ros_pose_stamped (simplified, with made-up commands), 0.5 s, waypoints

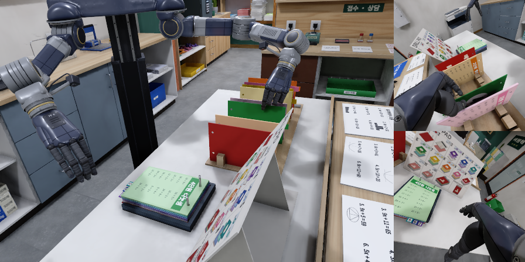R 710 -159 188, 0 0 -100, 81 58 0, 96, tips 15 -12 123, 21 106 124, 4 106 125, -13 107 122, -28 104 102. L 504 441 155, -18 -21 -96, -77 64 0, 3, tips 15 -33 124, 16 -60 125, 7 -43 74, -10 -40 66, -21 -39 60. Base. Camera 1318 5 562, -85 19 -48, 25 97 -6
right_pose: {position: {x: 0.7098, y: -0.1592, z: 0.1879}, orientation: {x: -0.457, y: -0.890, z: 0.000, w: 0.002}}
right_gripper: {position: 0.0960}
right_thumb: {thumb_x: 0.0149, thumb_y: -0.0121, thumb_z: 0.1231}
right_index: {index_x: 0.0211, index_y: 0.1057, index_z: 0.1242}
right_middle: {middle_x: 0.0039, middle_y: 0.1063, middle_z: 0.1253}
right_ring: {ring_x: -0.0126, ring_y: 0.1067, ring_z: 0.1216}
right_little: {little_x: -0.0282, little_y: 0.1044, little_z: 0.1022}
left_pose: {position: {x: 0.5036, y: 0.4407, z: 0.1548}, orientation: {x: 0.420, y: -0.897, z: 0.059, w: 0.125}}
left_gripper: {position: 0.0034}
left_thumb: {thumb_x: 0.0153, thumb_y: -0.0332, thumb_z: 0.1242}
left_index: {index_x: 0.0159, index_y: -0.0600, index_z: 0.1254}
left_middle: {middle_x: 0.0066, middle_y: -0.0433, middle_z: 0.0739}
left_ring: {ring_x: -0.0099, ring_y: -0.0400, ring_z: 0.0663}
left_little: {little_x: -0.0211, little_y: -0.0387, little_z: 0.0600}
base: {forward: 0.0000, left: 0.0000, turn_left: 0.000}

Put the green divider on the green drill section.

right_pose: {position: {x: 0.7097, y: -0.1594, z: 0.1880}, orientation: {x: -0.457, y: -0.890, z: 0.000, w: 0.002}}
right_thumb: {thumb_x: 0.0149, thumb_y: -0.0120, thumb_z: 0.1231}
left_pose: {position: {x: 0.5034, y: 0.4407, z: 0.1509}, orientation: {x: 0.420, y: -0.897, z: 0.058, w: 0.125}}
left_gripper: {position: 0.0000}
left_thumb: {thumb_x: 0.0153, thumb_y: -0.0382, thumb_z: 0.1242}
left_index: {index_x: 0.0159, index_y: -0.0549, index_z: 0.1254}
left_middle: {middle_x: 0.0066, middle_y: -0.0433, middle_z: 0.0740}
left_ring: {ring_x: -0.0100, ring_y: -0.0400, ring_z: 0.0662}
left_little: {little_x: -0.0208, little_y: -0.0386, little_z: 0.0600}
base: {forward: 0.0000, left: 0.0001, turn_left: 0.000}
